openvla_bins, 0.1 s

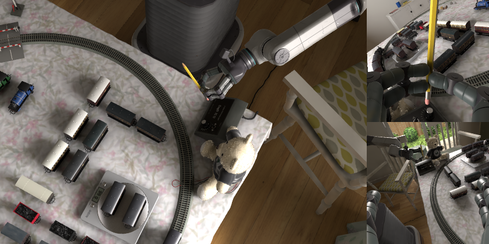R -400 -461 1217, 73 67 12, -66 74 -10, 126, tips 0 -75 146, 12 74 147, -12 74 147. L 53 -89 1301, -81 59 5, -39 -59 71, 0, tips 0 10 129, 12 -6 131, -12 -6 131. Camera 1336, 6 -37 -92

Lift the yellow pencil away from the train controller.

128 128 128 128 128 128 255 128 128 128 128 128 128 128 128 128 128 127 128 128 128 128 0 128 128 128 128 128 128 128 128 128
